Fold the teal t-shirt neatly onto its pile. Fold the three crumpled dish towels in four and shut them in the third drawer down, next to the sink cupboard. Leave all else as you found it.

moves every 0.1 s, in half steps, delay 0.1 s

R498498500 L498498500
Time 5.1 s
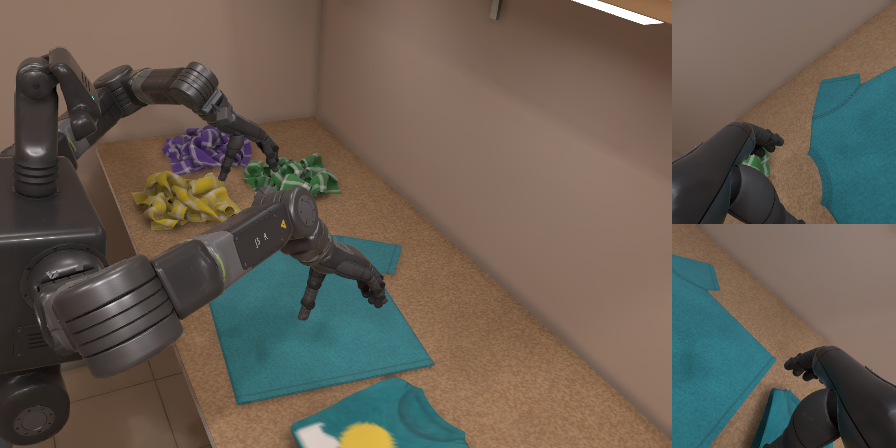C532 R509662456500600500587500549096t515488623i521606624m504606625r487607622l472604602e452604373 L463661564500600500413500451096t515512623i521394624m504394625r487393622l472396602e388637605

B500495500
B500483500
B500468500
B500457500
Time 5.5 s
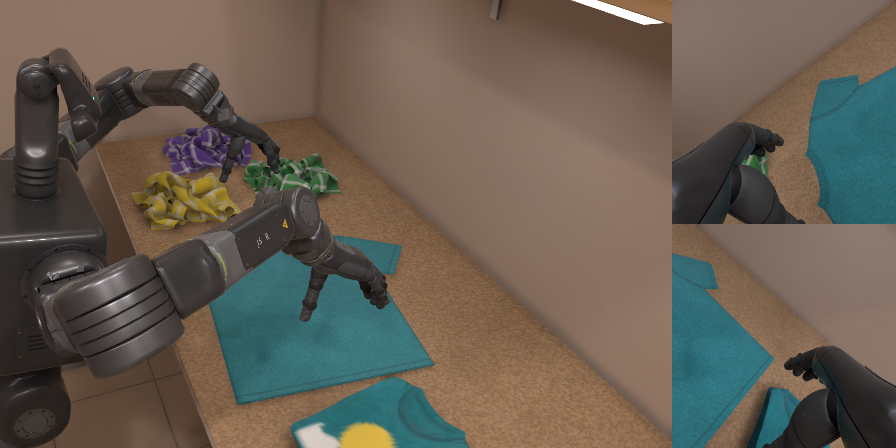C532 R511661453500600499587500549096t515488623i521606624m504606625r487607622l472604602e454604371 L465662562500600499413500451096t515512623i521394624m504394625r487393622l472396602e390637603

B500454500
B500459500
B500470500
B500485500
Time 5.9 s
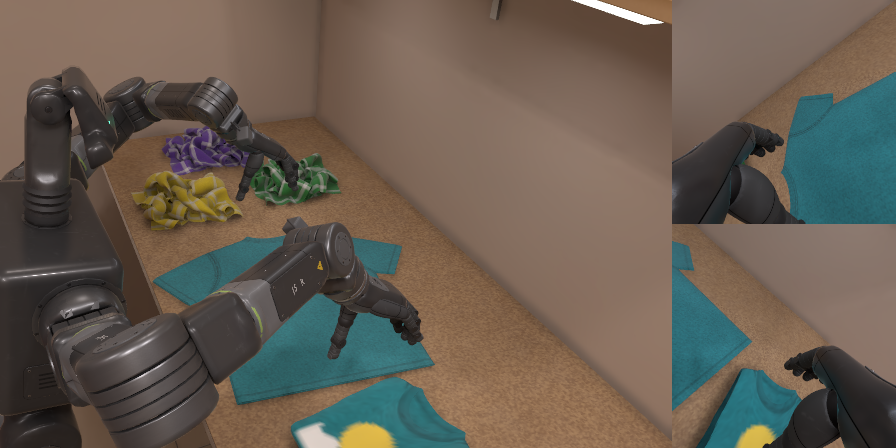C532 R522662434500600501587500549096t515488623i521606624m504606625r487607622l472604602e463604355 L476661542499600501413500451096t515512623i521394624m504394625r487393622l472396602e399637586

hold
hold
hold
hold
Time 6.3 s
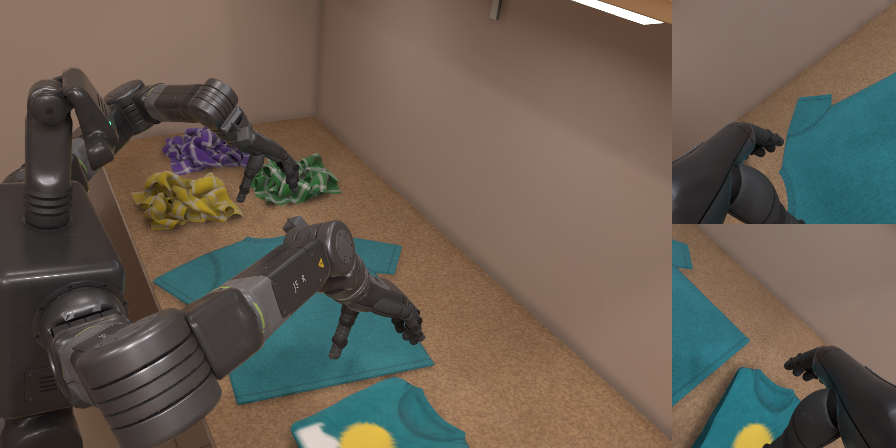C532 R521662435500600499587500549096t515488623i521606624m504606625r487607622l472604602e465603352 L475661543500600500413500451096t515512623i521394624m504394625r487393622l472396602e400637583

hold
hold
hold
hold
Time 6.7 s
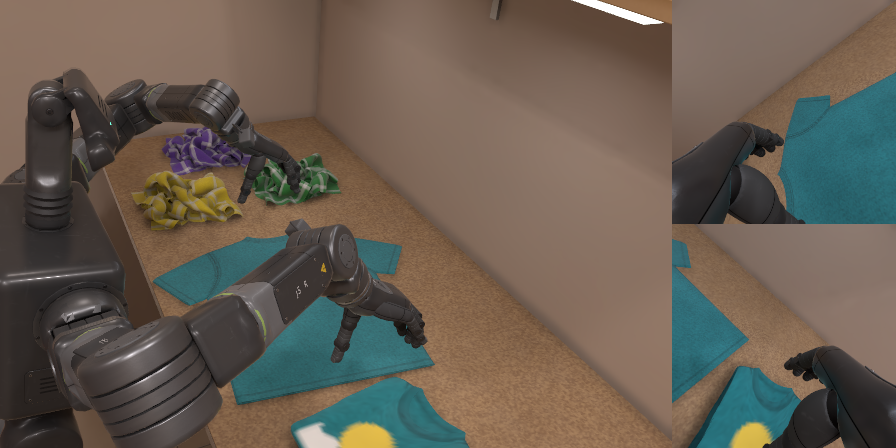C532 R522662433500600500587500549096t515488623i521606624m504606625r487607622l472604602e465604351 L476661542500600500413500451096t515512623i521394624m504394625r487393622l472396602e401637583

R507498518500502500500t500501500r500498500l500499501 L516508507500502500500t500499500i500501500r500502500l500501501
R520500535500504500500t500507502i500497501m500498500r500495500l500497502 L535516514t500493502i500504501m500502500r500505500l500503502
R526502545500504500500t500501501i500498501r500498500l500499501 L547522520500504500500t500499500i500501500r500502500l500501501
R526504549500504500500t500505501i500496501m500495500r500495500l500497501 L549524522t500495501i500505501m500505500r500505500l500503501
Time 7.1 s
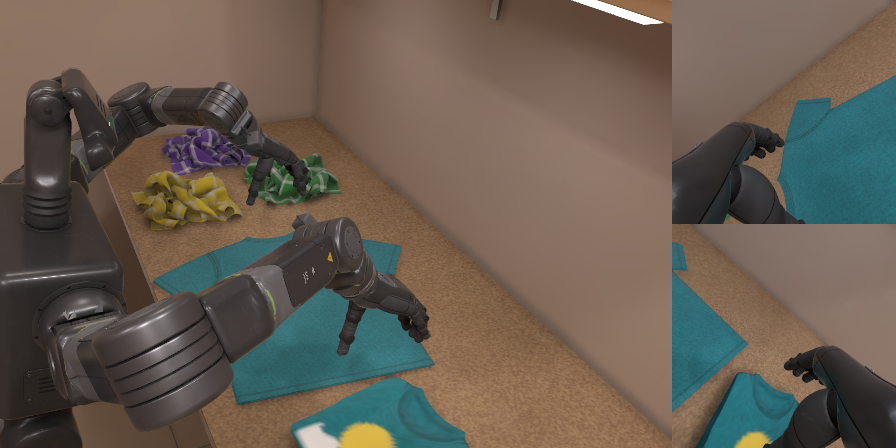C532 R525662438500600500588500548096t515492624i521604625m504605625r488603622l472602603e467601356 L481664544499600500412500452096t515508624i521397625m504395625r488397622l472398603e402638583

R527508551500504498500t500504500i500495500m500495500r500495500l500496502 L553526521500504498500m500505500l500504502
R527512551500504498500t500505501i500495500m500495500l500495502e544494550 L557528521500506498500t500494500i500507500m500505500r500505500l500504502
R529514553502506500500t500503500i500496499m500495500r500495500e556516541 L561528523500506498500t500495500m500505500r500505500l500502501
R533518552502506500500t500504500i500497498m500493500r500495500l500497501e558522543 L567532525500506500500t500496500i500504500m500505500r500505500l500503501
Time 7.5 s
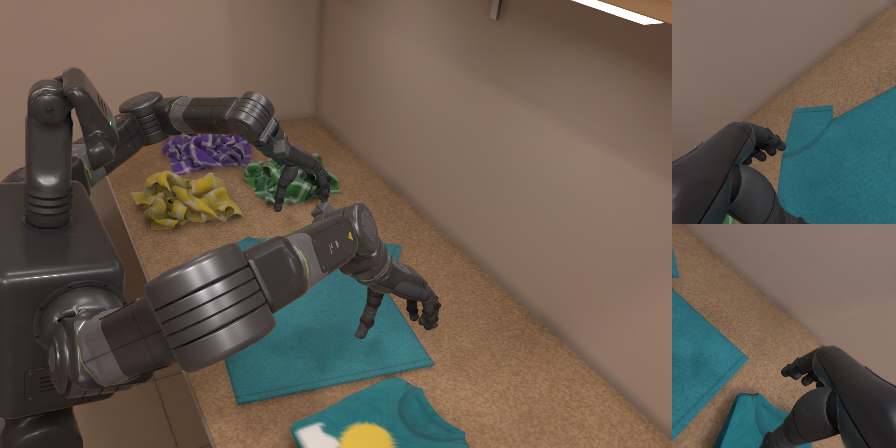C532 R531665450500600499589501545086t515496625i521594627m504599625r488598622l473594607e475596368 L494670549500600500410499456086t515503624i521404625m504401625r488402622l473404607e408642581

R533524554500506498500t500507499i500497498m500495500r500495500l500498501e556524547 L571534527500506500500t500495500i500505500m500505500r500505500l500503501
R531526555500506498500t500508499i500494499m500493500r500495500l499497501e556528549 L575534528502506498500t500495500i500506500m500507500r500505500l500505502
R531528551502508500500t500508500i500496500r500495500l499497500e552532545 L575534528502506498500t500495500i500505500m500505500r500505500l499503501
R528530547502508498500i500494500m500493500r500493500l500495500e548536544 L573534526500506498500t500495500i500505500m500507500r500505500l499504500
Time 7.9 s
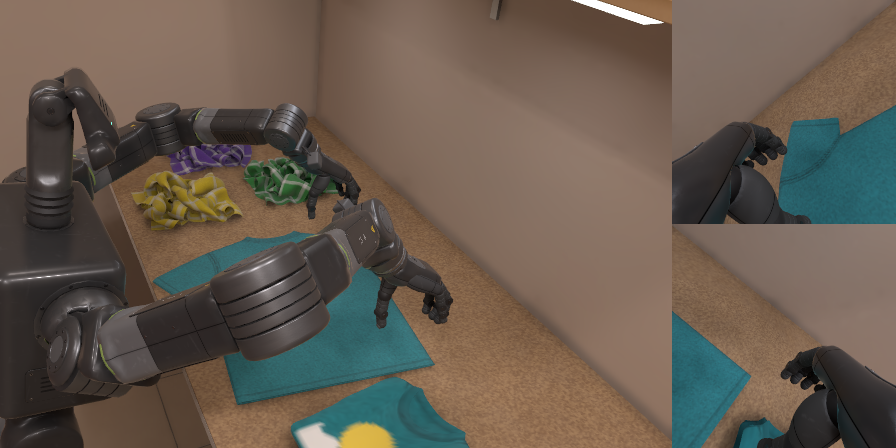C532 R539671462500600499591501540070t515505624i521588625m504591625r488591622l472589609e488601378 L510678555499600500408499460073t515497624i521410625m504408625r488409622l473411609e416646577

R526536541500506498500t500504500i500496500m500494500r500495500l500495500e546542542 L571534527500506498500t500495500i500506500r500505500
R526540537500506500500t500506500i500494500m500493500r500494500l500495500e542544536 L571534527500506498500t500494500i500505500m500507500r500505500l500504500
R524542533502506500500t500509500m500494500r500495500l500495500e534536538 L567530525502506496500i500505500r500505500l500504500
R519544529502506498500t500510500i500494500m500493500r500493500l500495500e528530539 L559528523502506496500t500496500i500505500m500505500r500505500l500505500
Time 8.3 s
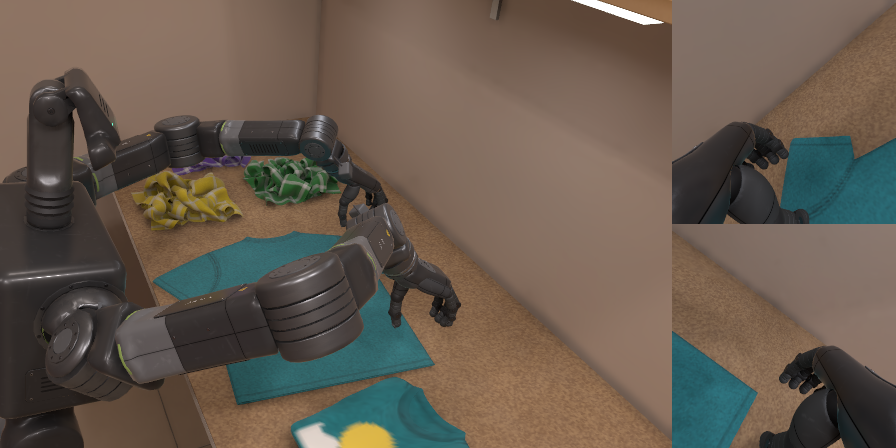C532 R545679471499600500593501535056t515511625i521582626m504583625r488584622l472582609e497609387 L527686560499600499407499464059t515491624i521417625m504416625r488415622l472416609e426649571

R515542525500504498500t500504500i500495500l500495500e524528535 L553524521500504498500t500496500i500505500m500505500r500505500l500504500
R513542521500504500500t500503500i500493500m500493500r500493500l500495500 L549520518500504498500t500496500i500505500m500505500r500505500l500505500
R513542517500504500500t500503500l500495500 L547518516500504498500t500496500i500505500m500505500r500505500
R511538515500504498500t500504500i500494500m500495500r500495500l500496500 L541516516500504498500t500496500m500505500r500505500
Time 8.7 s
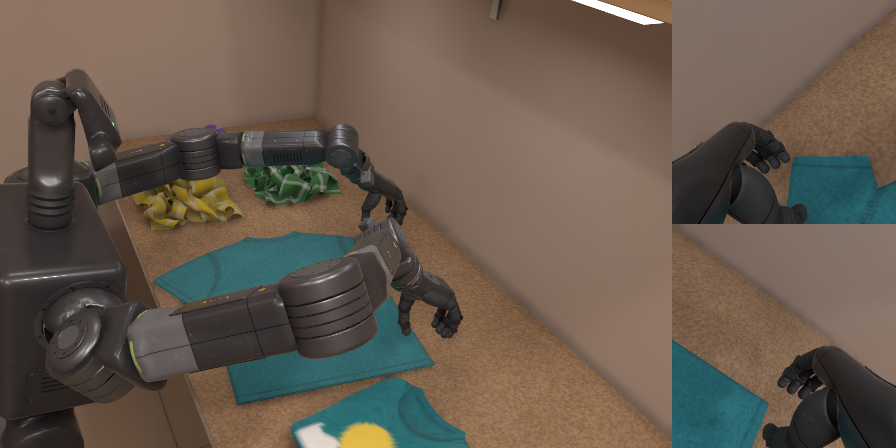C532 R549689476499600500595501532042t515518625i521575626m504575625r488576622l472575609e503615395 L539692565499600500405499468049t515486624i521423625m504422625r488421622l473422609e436652562

R504522508t500504500m500496500r500496500 L522510509t500496500m500503500
Rt500506499i500496500m500498500r500497500 Li500502500m500501500
R496496500t501514497i500493498m500496499 Lt500491498i500505499m500502499
Rt500501500i501500500m500499500 Lt500498500i501500500m499500500
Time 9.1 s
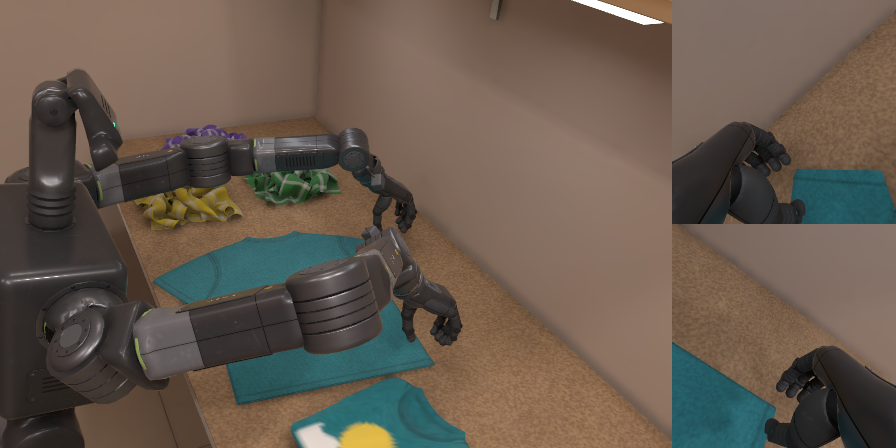C532 R551694477500600500595500531030t515525624i521569626m504571625r488571622l472572609e504617398 L543694567500600499405500469041t515482624i521427625m504426625r488425622l473423609e441652555

Ri500502500 Li500498500
Lm500499501
R498496500i500501500
R496494500 L496496498
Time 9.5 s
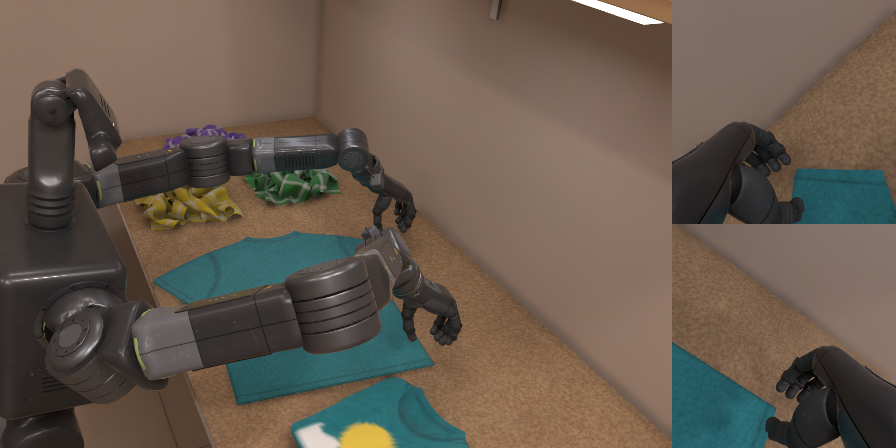C532 R551694477500600500595500531030t515525624i521570625m504570625r488571622l472572609e504617398 L543694567500600500405500469039t515480624i521426625m504426626r488425622l473423609e441652555

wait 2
R498498500 L496498500
hold
R496502500 L496502498
R494508498 L496508496502500498500
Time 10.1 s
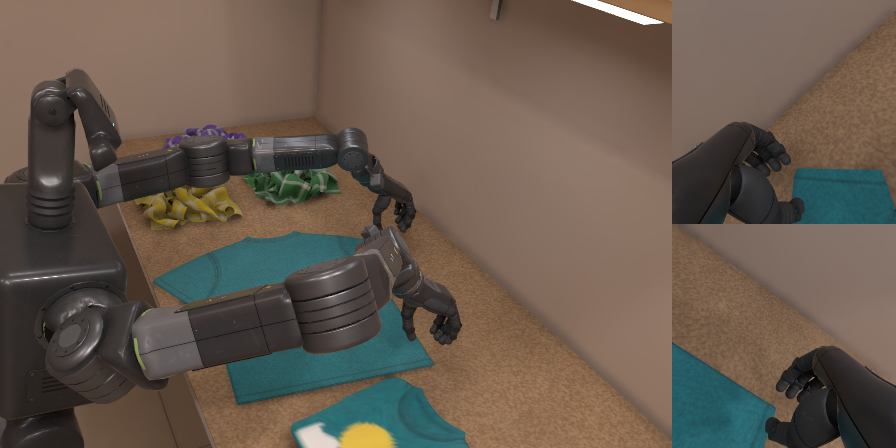C532 R551693477500600500595500531030t515524624i521570625m504570625r488571622l472572609e504617398 L543694567500600500405500469040t515480624i521426625m504425626r488425622l473423609e441652555

R494516496502500498500 L496514494
R494520496 L494520494500500498500
R494522496502500498500 L494522496500500498500
R494524498500500496500 L496524498502500496500
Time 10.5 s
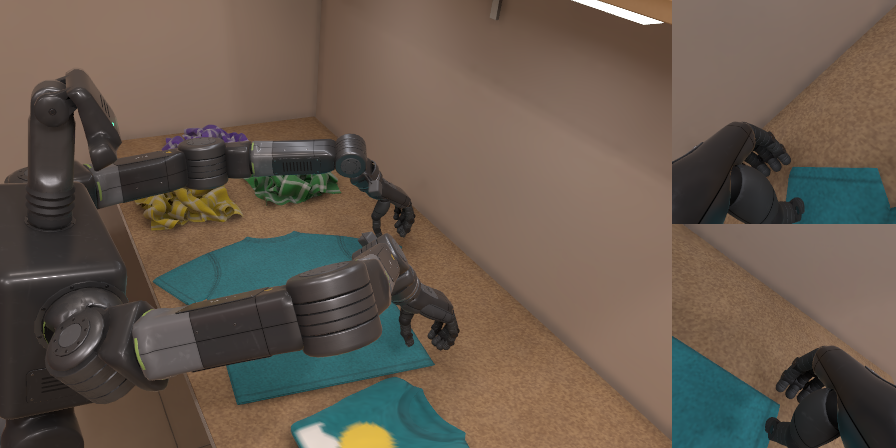C532 R550697477501600501595499531030t515524624i521570625m504570625r488571622l472572609e505618398 L543697565501600500405501469040t515480624i521426625m504425626r488425622l473423609e440655557

R496524498500500496500 L496524496
R496524500 L496524496500500498500e498508500
R498522498 L498522498
R498516500 L498518500
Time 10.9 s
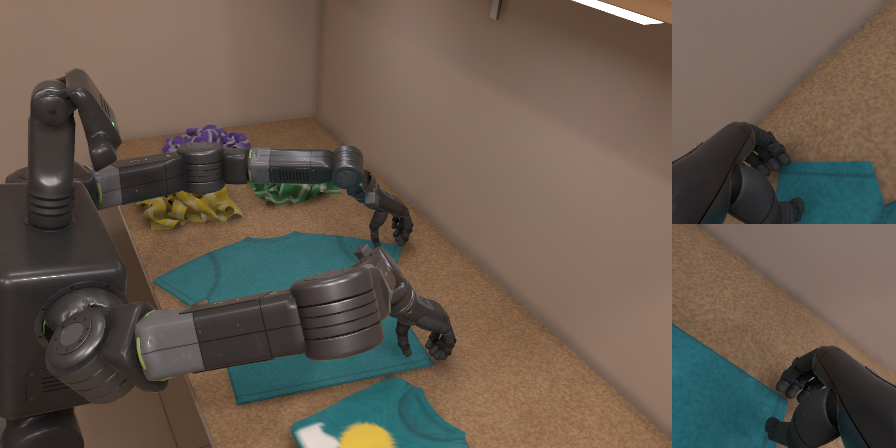C532 R549703477503600501595497531030t515524624i521570625m504570625r488571622l472572609e506621399 L543703565503600501405503469040t515480624i521426625m504425626r488425622l473423609e439657558

R498510500 L496512500
R498504500
Rt500499500
hold
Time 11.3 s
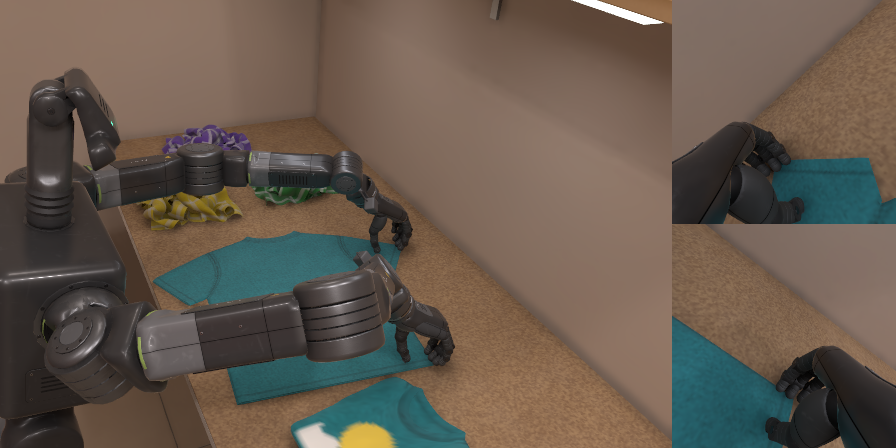C532 R549705477503600501595497531030t515524624i521570625m504570625r488571622l472572609e506622399 L542705565503600501405503469039t515480624i521426625m504425626r488425622l473423609e439658558

hold
Rt500502500r500496500l500496500 L496502500t500499500m500501499r500504500l500503500
R496500498t501509498i500496499m500498499r500494500l500494500 L494502498t500491499i500504500m500503499r500506500l500506500
R494500498t502519495i500491498m500495499 L492502498t501479495i500510498m500506498
R494500498t503529490i499486496m500492498 L492502498t503468489i500516496m500509497
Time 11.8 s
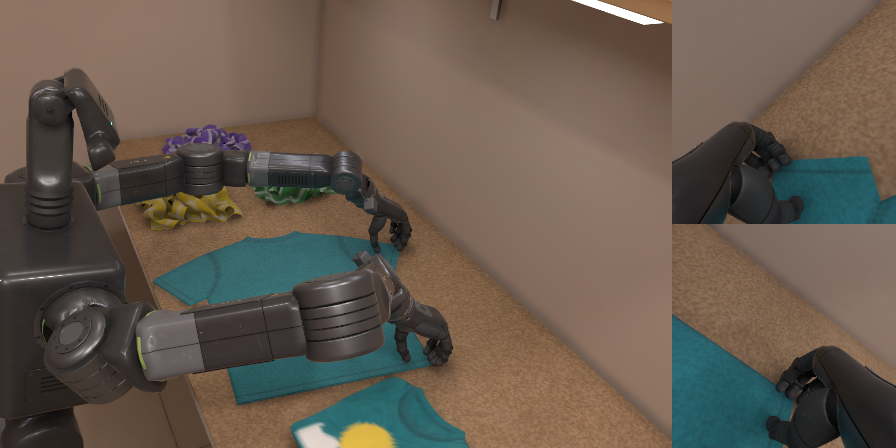C532 R549705476503600501595497531024t515529623i521567625m504568625r488566622l472568609e506622399 L542705565503600501405503469033t515476624i521428625m504428625r488430622l473428609e438658558

Rt503527489i499486496m500492498r500498500l500498500 Lt503470489i500516496m500510498r500503500l500503500
R494496498i500489497m500493498r500497500l500497500 L494498498i500512497m500508499r500504500l500504500
Rt502511496i500489497m500494499r500496500l500496500 L492496498t501490497i499510498m500506500r500505500l500505500
R494496498i500488496m500495499r500495500l500496500 L492498498t501490496i499512497m500506500r500506500l500506500
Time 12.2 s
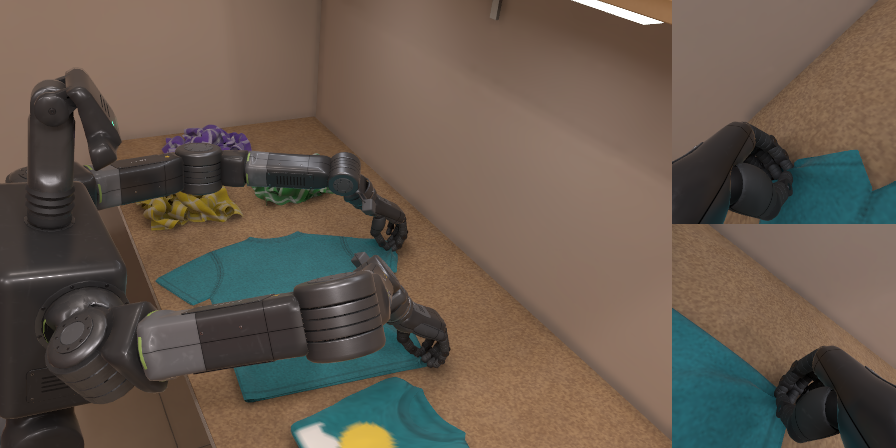C532 R548706476503600501595497531000t517551616i521559623m504559623r488563622l472564609e506622399 L541706565503600501405503469000t517451617i521438623m504439623r488434622l472432609e437659560

R494498498t501508497i499488496m500496499r500495500l500496500 L492498498t501489495i499513496m500505499r500506500l500506500
R494498498t501506498i499491497m500497500r500496500l500496500 L492498498t502488494i500514495m500505499r500505500l500505500
Rt501505498r500497500l500496500 L492500498t502489495i500514496r500504500l500504500
R494496500t502508497i499488496m500497500r500497500 Lt502487494i499515495
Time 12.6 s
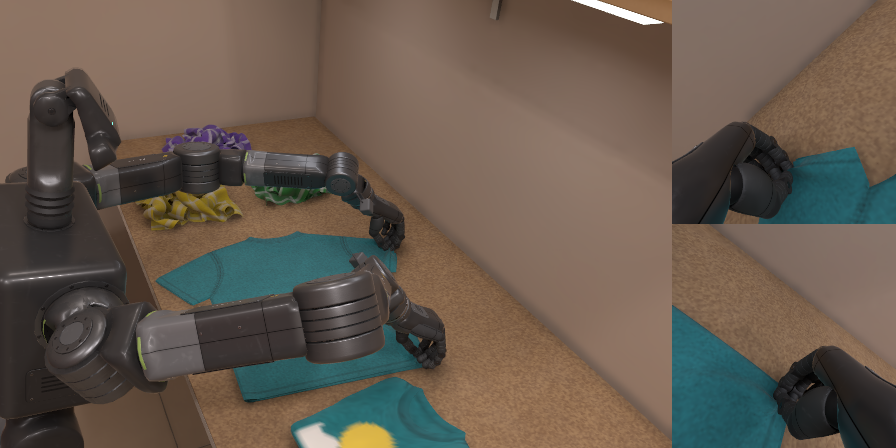C532 R547706476503600501595497531000t516553617i521558624m504555623r488557622l472559609e506622398 L540706564503600501405503469000t517451618i521438624m504444622r488441622l472439609e436659561

Rt502508496l501498500 L494498498t502485492i499517494m501504499
R494498498t502506498i500488497r500498500 L492500498t502484492i499518494r500502500l500502500
R494498498t499488507i500499501m500500502r500495500l500495500 L492500498m500504499
R494498498t499489507i500497501m500499503r500495500l500495500 L492500498t502483491i499519493m500505498r500502500l500502500
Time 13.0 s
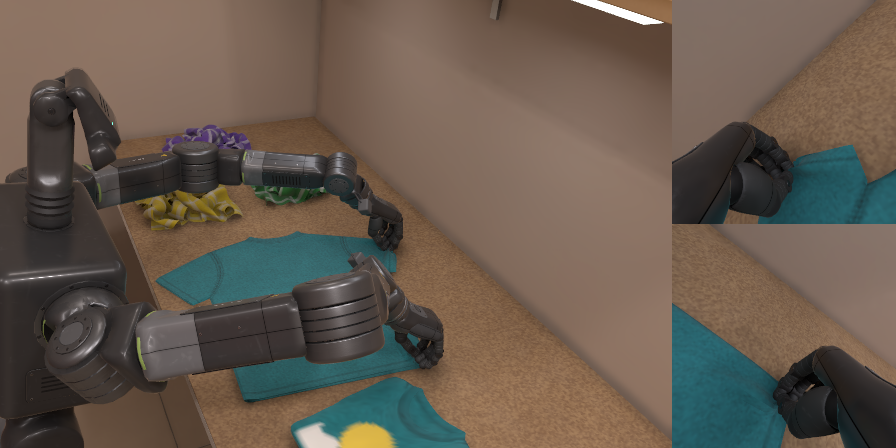C532 R547705476503600501595497531000t516552618i521557625m504554623r488554622l473557609e506621398 L539705564504600501405504469000t517450619i521438625m505445623r488444622l472442609e435659562

Rt499492505i499495500m500498502r500494500l500495500 L494500498i499520493r500502500l500502500
Rt500500501i500493499m500495500l500496500 Lt502482491m500504499
Rt500503500i500493499m500494499
Rt500504500i500494499m500494500 Lt502482490i497521492m500504499r500502500l500501500
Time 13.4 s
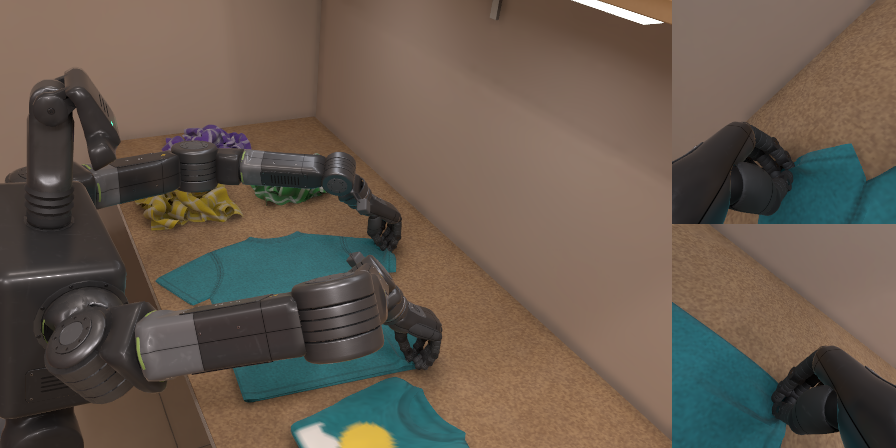C532 R546705476503600501595497531000t515543624i521554626m504551626r488548622l472550609e506621398 L539705564504600501405504469000t517450619i523439626m504448622r488446622l472444609e435659562

Ri500493499 Lt502481490l500502500
Rt502513495i499491497m501496498 Lm501504498
Rt503527488i498484493m501493495 Lt503481489i498522491m501505498r500501500
Rt505537481i497479490m501490494 Lt503481489r500501500l500501500
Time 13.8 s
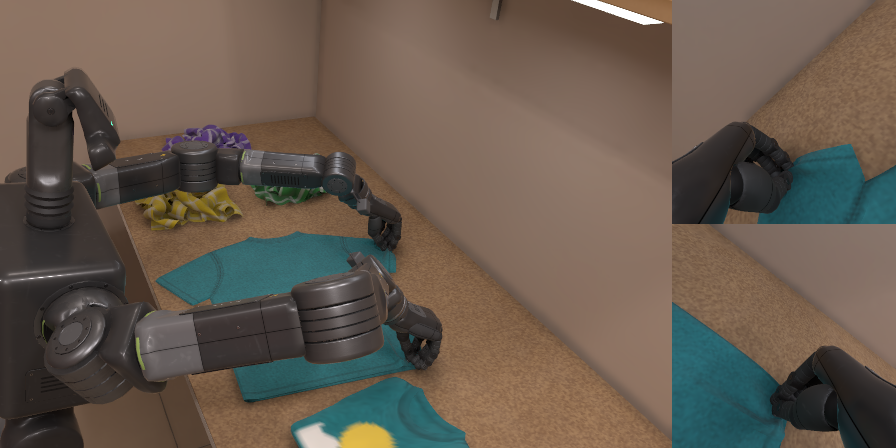C532 R546705476503600501595497531000t514544625i522551626m504547625r488547622l472549609e506621398 L539705564504600501405504469000t516449620i521439626m504448623r488447622l472446609e435659562

hold
hold
hold
hold
R496494500502500498500 L494492502500500498500
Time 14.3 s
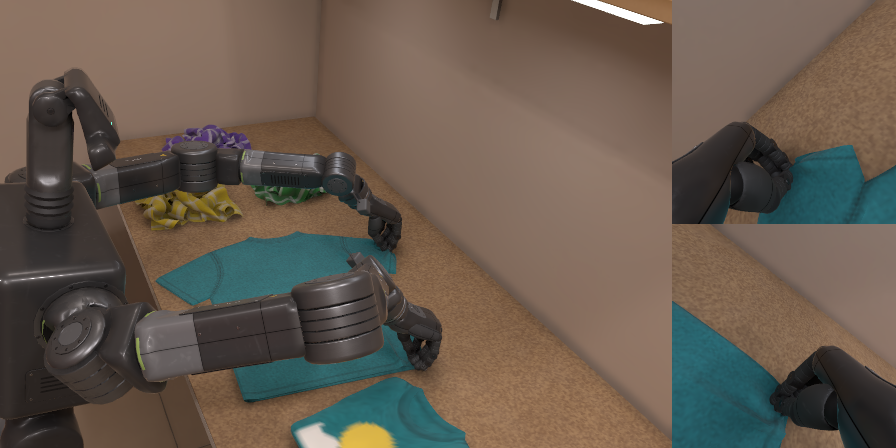C532 R546705475503600501595497531000t514548624i522551626m505547625r488547622l472549609e506621398 L539705563504600501405504469000t516449620i520438626m505448623r488448622l472447609e435659562

R496488500502500496500 L492484500502500498500
R494482500502500494500 L492472498502500496500
R492480498502500494500 L492466496502500494500
R494482496502500496500 L492468498502500494500
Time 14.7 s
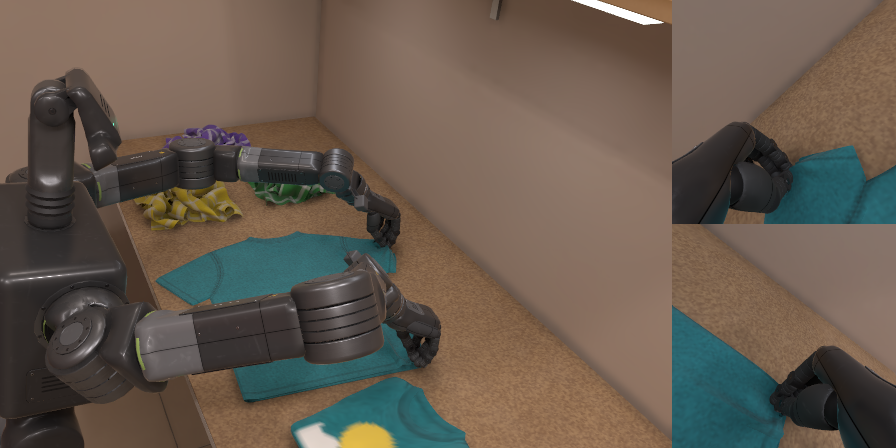C532 R546703476506600502595494531000t514548624i522551626m505547625r488547622l472549609e505621397 L538702564506600502405506469000t516449620i519438626m505448623r488448622l472447609e433658564

R496484498502500496500 L494476498
L496486498500500498500
hold
R498498500t501496501i499498499m499502500r500502500l500501500
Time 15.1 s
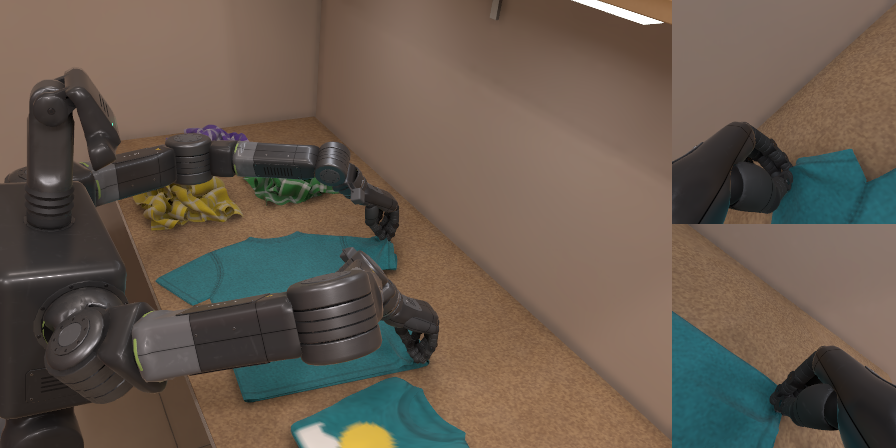C532 R545701475508600503595491531000t514548624i522551626m505547625r488547622l472549609e505619396 L537698563508600502405509469000t516449620i519438626m505448623r488448622l472447609e431657566

Rt501495501i499499499m499503500r500504500l500504500
Rt500495500i499499499r500503500
Rt500500498i500497499
hold
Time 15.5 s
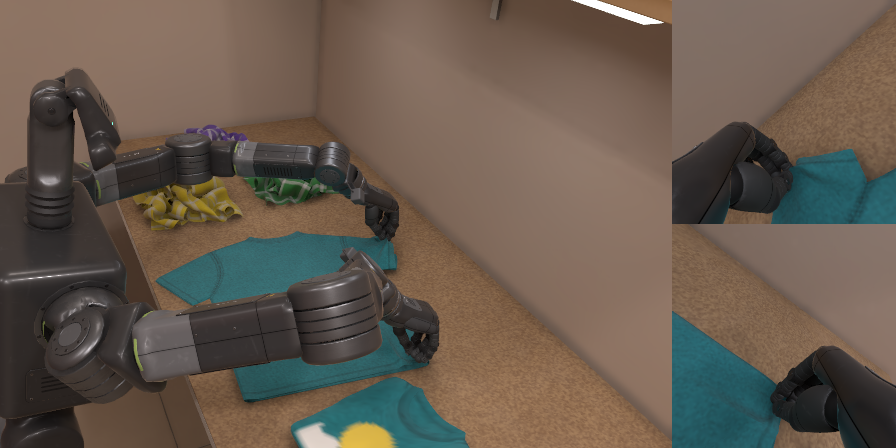C532 R545701475508600503595491531000t515544624i522553626m504549625r488551622l472553609e505619396 L537698563508600502405509469000t516449620i519438626m505448623r488448622l472447609e431657566

Rt500502499i500496499m500501500
hold
Ri499497499
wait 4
Lt503480489
Rt500501499i500498499
hold
Rt500500499m499501501r500501500 Lr500501500
Rt499496500i500502500m499504501r500503500l500503500 Li500524491
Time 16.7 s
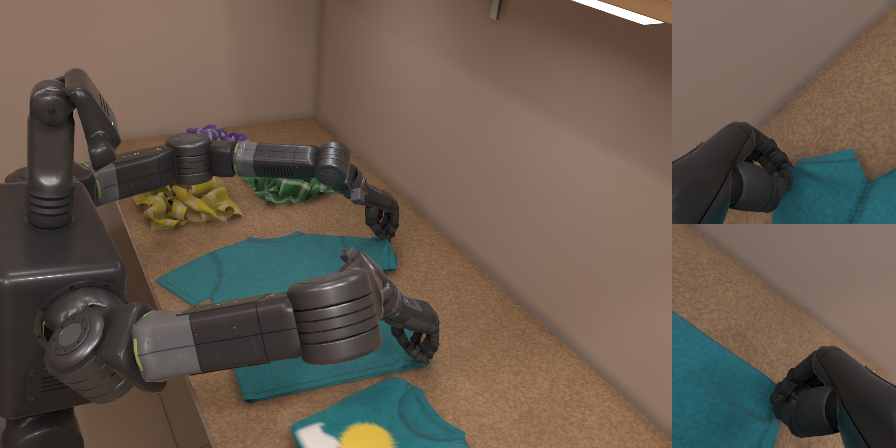C532 R545701475508600503595491531000t515544623i523552626m504549624r488551622l472553609e505619396 L537698563508600502405509469000t516449620i519438626m505448623r488448622l472447609e431657566

R500498500t499491501i500506501m499508501r500507500l500506500
R502498502498500502500t500489501i501510501m499509501r500508500l500506500 Ll500501500
Rt500492501i499506500m501506500l500506500 Lm500506498
R500496500500500502500t501493500i499507499m501507500r500507500l500507500 Lt503479488
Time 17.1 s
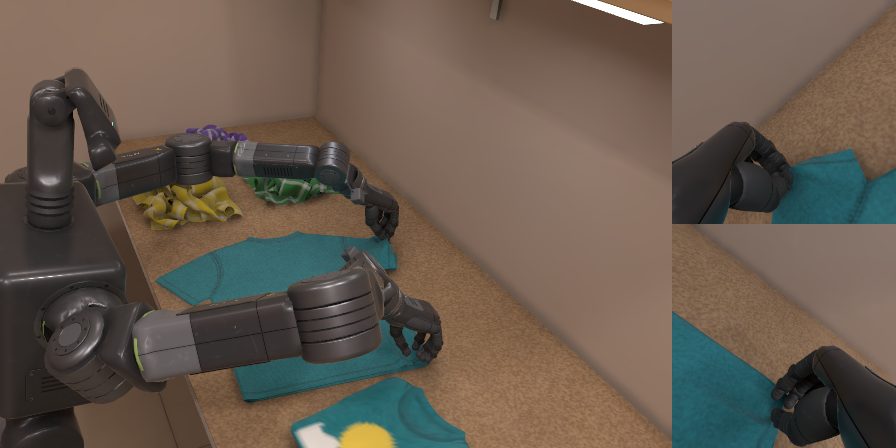C532 R546701476507600502595492531009t514535624i523559626m502558626r488558622l472559609e505619396 L537698563508600502405509469000t516450620i516438626m505449623r488449622l472447609e431657566

R502496500i499504500
R502496500500500502500t501493500i500507500m500507500r500507500l501508500 Lr500501500
R500498502t500496501i500504500l501505500
R500496502498500502500t500493501i500507500m500507500r500507500l500508500
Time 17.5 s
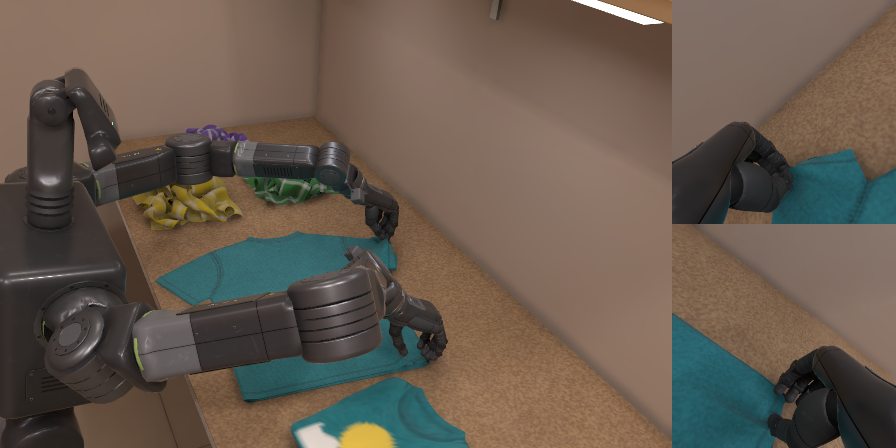C532 R546701476506600502595494531023t515528624i522566626m503565625r488566622l472568609e505619396 L537698563508600502405509469000t516450620i516438626m504449623r488450622l472448609e431657566

R500496502t500497501i499503500m501504500r500504500l500504500
R502496500500500502500t501493500i499507500m501507500r500507500l500507500
R502498500t501497500i499502500m500503500r500503500l500503500
R502498500t500493500i500506500m500507500r500507500l500506500
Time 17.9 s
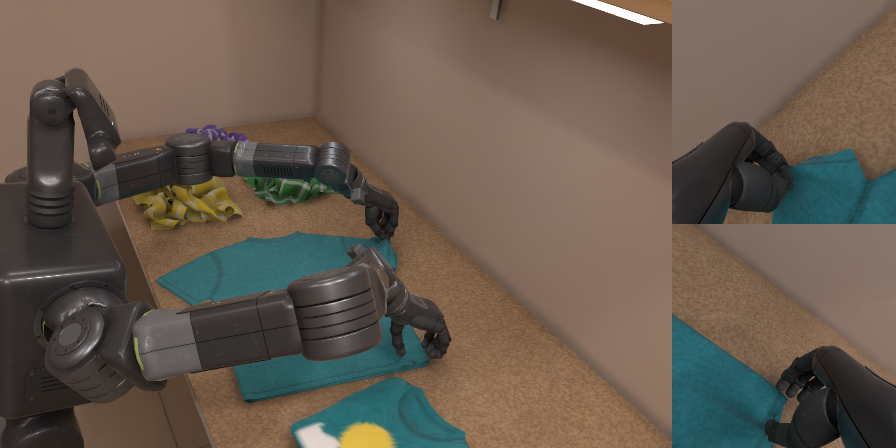C532 R547701476504600502595495531037t515521625i521573626m504573626r488573622l472575609e505619397 L537698563508600502405509469000t516450620i516438626m504449623r488450622l472448609e431657566

Rt500498500i500502500m500502500r500502500l500502500
R500496502498500502500t500494500i500506500m500506500r500506500l500506500
hold
hold
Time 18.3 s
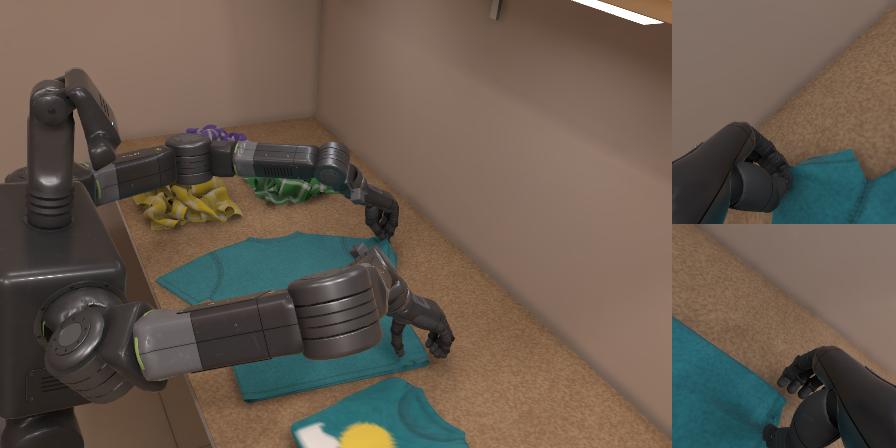C532 R548701476503600501595497531047t515516625i521578626m504578626r488579622l472581610e505619397 L537698563508600502405509469000t516450620i516438626m504449623r488450622l472448609e431657566

hold
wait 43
R490500500m500499500
R484502501t500501500i500499500r500499500l500499500
R484504501e504510500
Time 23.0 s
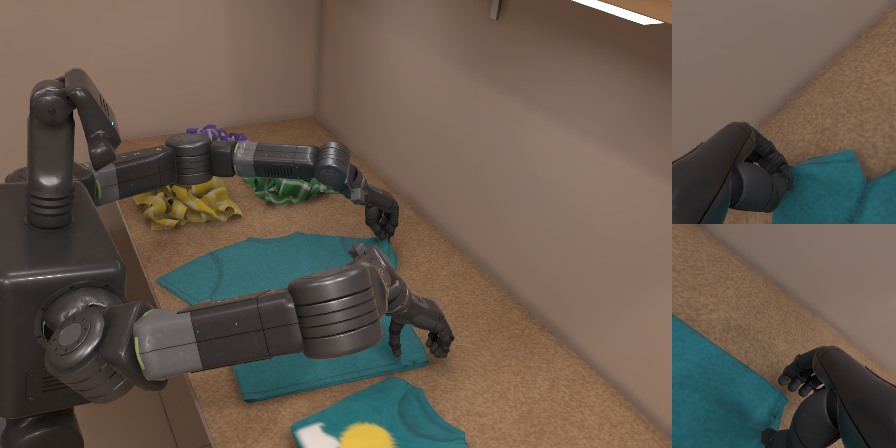C532 R547701476503600501595497531051t515513625i521580626m504580626r488581622l472583609e505619398 L537698563508600502405509469000t516450620i516438626m504449623r488450622l472448609e431657566

R486508501
R490512498
R494514498
R496512500
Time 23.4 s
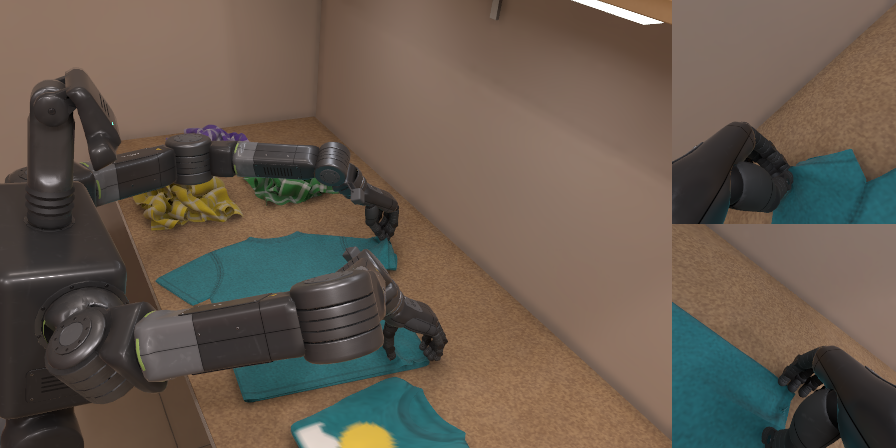C532 R545703476503600501595497531050t515514625i521579626m504580626r488580622l472582610e505621397 L537698563508600502405509469000t516450620i516438626m504449623r488450622l472448609e431657566

R498510500
R498506500
hold
Rm500499500
hold
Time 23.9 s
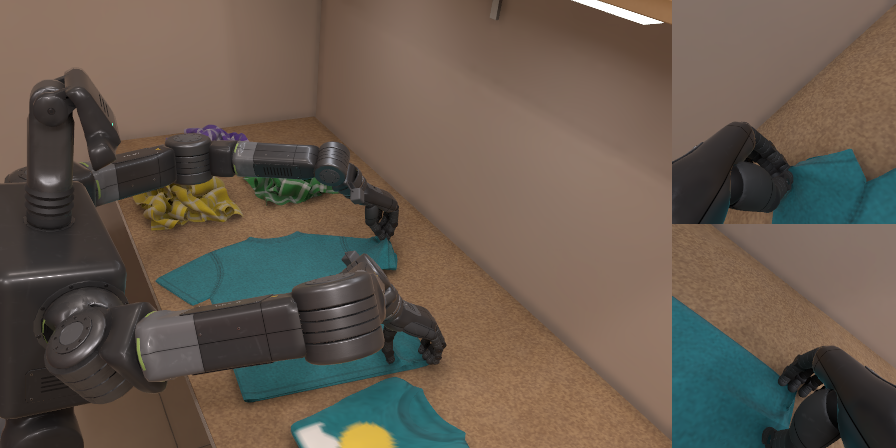C532 R544705476503600501595497531050t515514625i521579626m504580626r488580622l472582610e506622398 L537698563508600502405509469000t516450620i516438626m504449623r488450622l472448609e431657566

hold
hold
Rt501501500
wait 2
Rt501503500i500497500m500497500r500497500l500498500
Rt501506499i500496499m500498499r500493500l500493500
Rt501514498i500492499m500496499r500493500l500493500
Rt502521496i500489498m500495499r500495500l500494500
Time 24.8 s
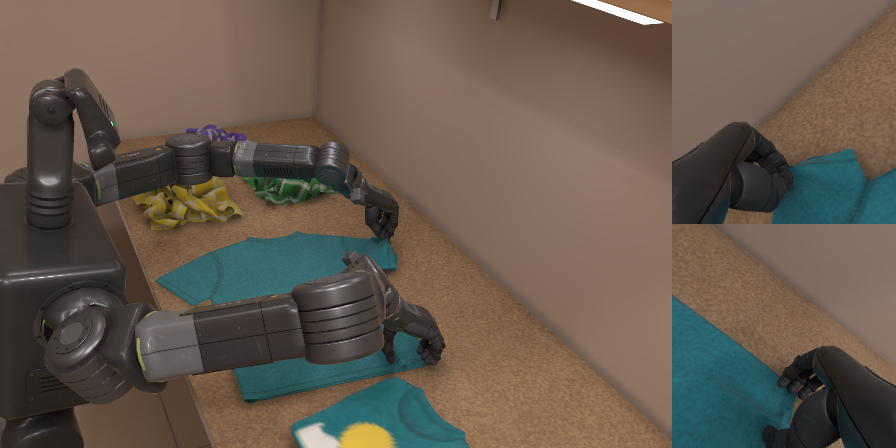C532 R544705476503600501595497531044t515517624i521575625m504577625r488575622l472577610e506622398 L537698563508600502405509469000t516450620i516438626m504449623r488450622l472448609e431657566

Rt501521496i500489498m500493499r500496500l500496500
R496500498t501515497i500491498m500493499r500495500l500495500
Rt500503500i500496500m500495500r500494500l500494500
Rt499496502r500494500l500494500
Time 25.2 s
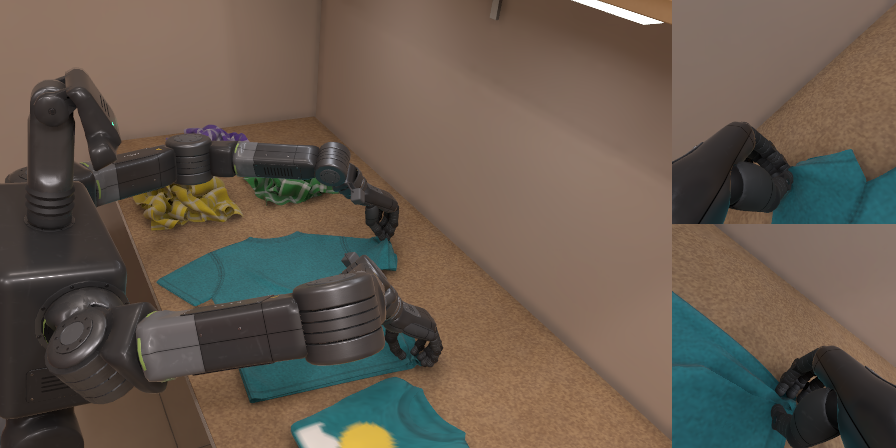C532 R544706476503600501595497531012t517539620i521563623m504569624r488569622l472570610e506622398 L537698563508600502405509469000t516450620i516438626m504449623r488450622l472448609e431657566

Rt499494502i500501501m500498501r500495500l500495500
Rt499494502r500498500l500498500
R496498500t499492502i500504501m500501501r500503500l500503500
Rt499490502i500506501m500503500r500507500l501507500
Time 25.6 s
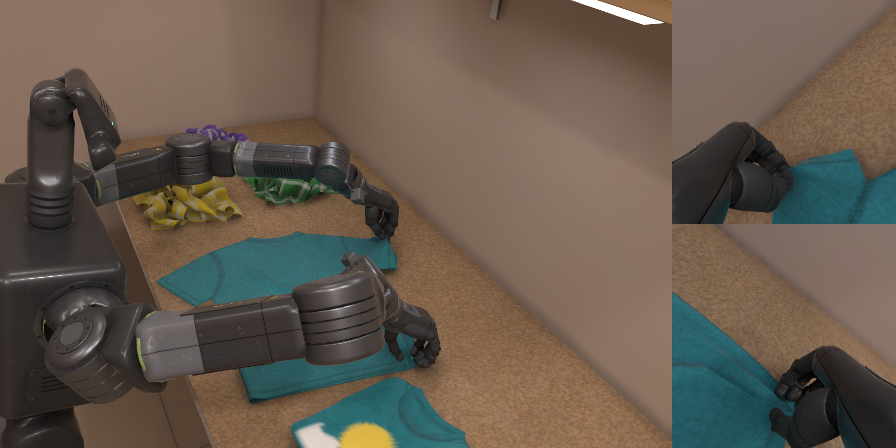C532 R544706476503600501595497531016t515534622i521564624m504567625r488564622l472565610e506622398 L537698563508600502405509469000t516450620i516438626m504449623r488450622l472448609e431657566

Rt500490502i500506501m500504500r500507500l501507500
Rt500491501
Rt500495501i500501500m500500501r500499500l500500499
Rt500501500i500499500r500494500l500495500
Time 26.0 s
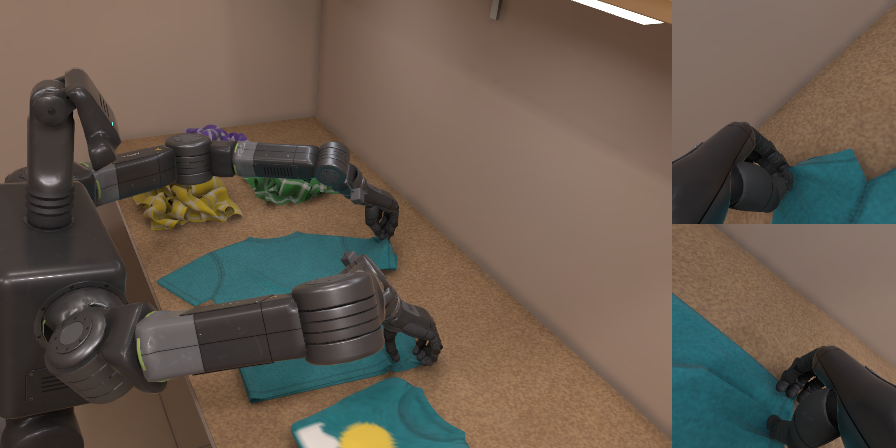C532 R544705476503600501595497531029t515526624i521570625m504571625r488571622l473573610e506622398 L537698563508600502405509469000t516450620i516438626m504449623r488450622l472448609e431657566

R496500498t501507499i500496499m500498499l500495500
Rt501512498i500494499m500497499l500496500
Rt501512498i500494499
Rt500507499r500499500
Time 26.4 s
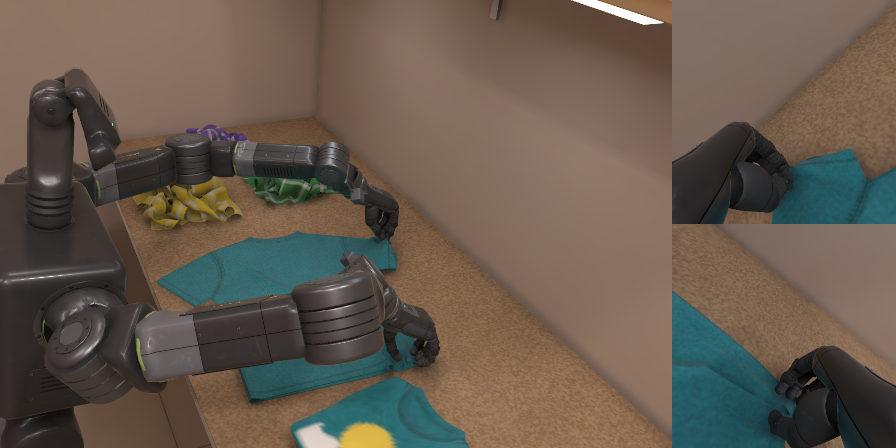C532 R543706476503600501595497531017t516534623i521565624m504568625r488565622l473567609e506622398 L537698563508600502405509469000t516450620i516438626m504449623r488450622l472448609e431657566

Rt500501500i500499500m500499500r500498500l500498500
Rt500501500i500498500m500498500r500497500l500497500
Rt500499500i500499500l500497500
R496498498t500507498i500495499m500496499r500498500
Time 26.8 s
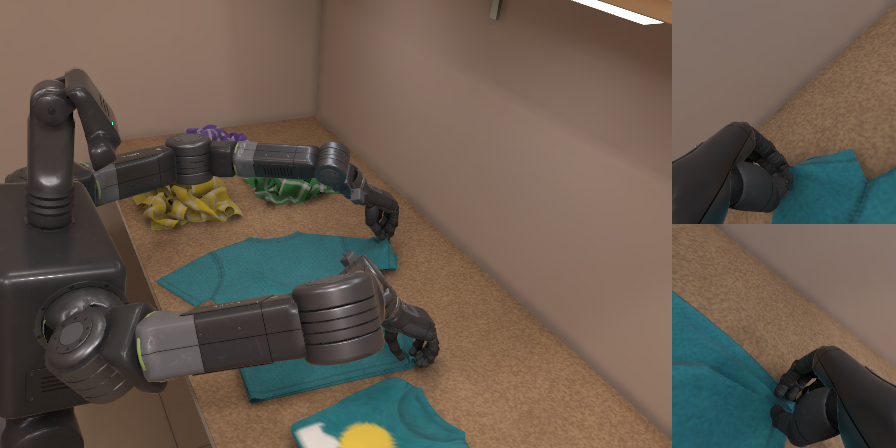C532 R544706476503600501595497531011t516538622i521562624m504566625r488562622l473564609e506622398 L537698563508600502405509469000t516450620i516438626m504449623r488450622l472448609e431657566

Rt501512496i500493498m500495499l500499500
R496498498t502521491i499488496m500493498r500499500l500499500
Rt503520490i499488496m500493498r500498500l500498500
R496498500t503520490i499486495m500493498r500498500l500498500
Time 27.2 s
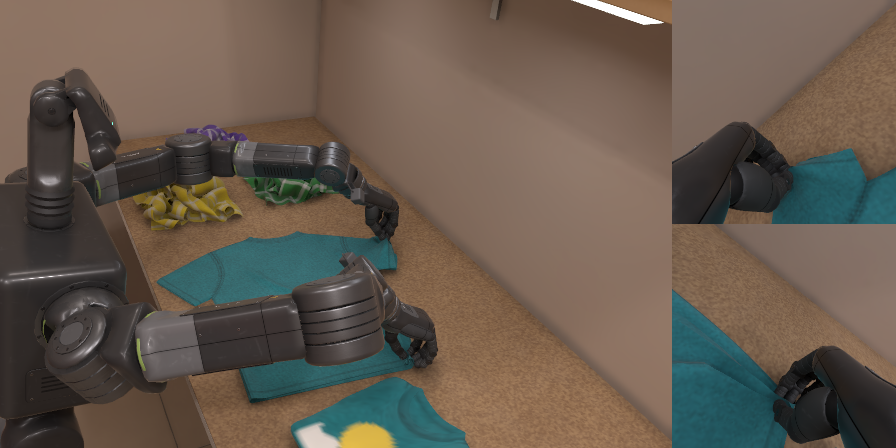C532 R543706476503600501595497531001t516545620i520560624m504562624r488561622l472563609e506622398 L537698563508600502405509469000t516450620i516438626m504449623r488450622l472448609e431657566

Rt503521489i500485495r500498500l500498500
R496498498t503522489m501493498r500498500l500498500
R496498498t503522488i500484494m501492497r500498500l500497500
Rt503523488i499483494r500498500
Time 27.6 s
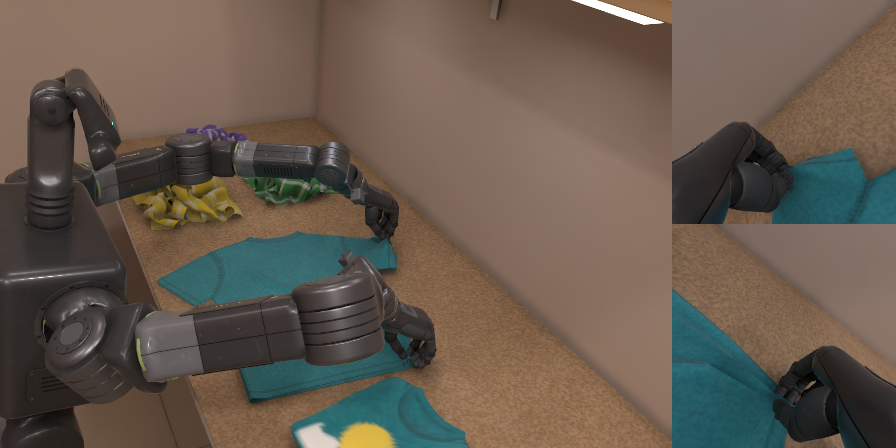C532 R543706476503600501595497531000t516545621i521560625m504561624r488558622l472560609e506622397 L537698563508600502405509469000t516450620i516438626m504449623r488450622l472448609e431657566

Rm500492497r500498500
Rl500499500
Rt503524487i499482493m500491497r500498500l500499500
Rl500499500
Rl500499500
Rt503525487i500481493
hold
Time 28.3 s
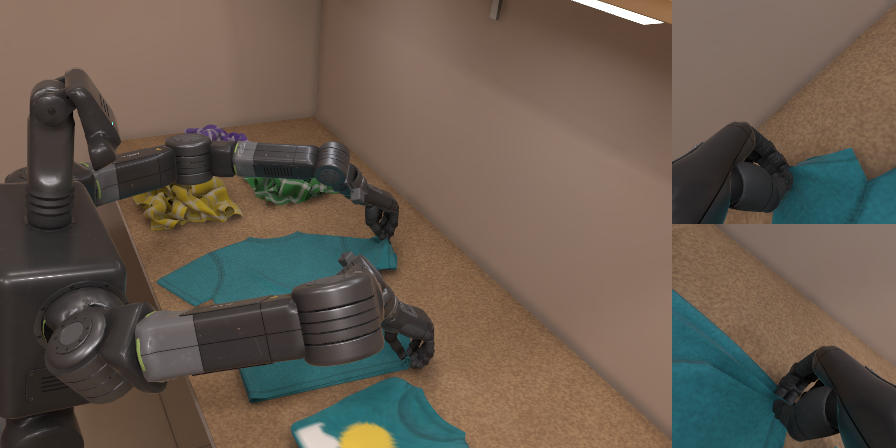C532 R543706476503600501595497531000t516545621i520559625m504559625r488555622l472557609e506622397 L537698563508600502405509469000t516450620i516438626m504449623r488450622l472448609e431657566

Rm500491496r500499500l500499500
Rt503526486m500490496
Ri497481492r500499500
Rm501490496l501499500
Rr500499500
Rt503527486
R496494498500500498500
